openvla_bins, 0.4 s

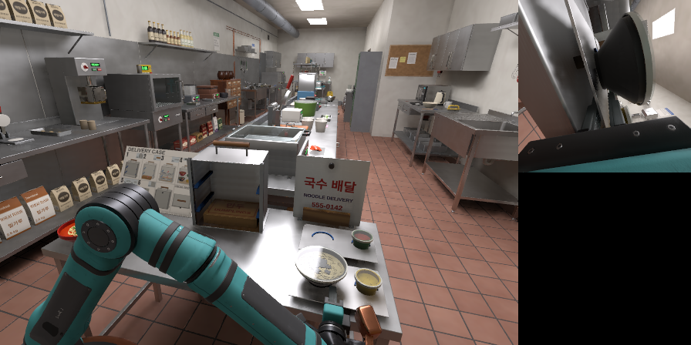R 214 355 775, 27 -35 90, 1 -93 -36, 14. Base. Camera 634, 1 -93 -36

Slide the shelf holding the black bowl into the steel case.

128 128 129 128 128 128 0 128 128 128
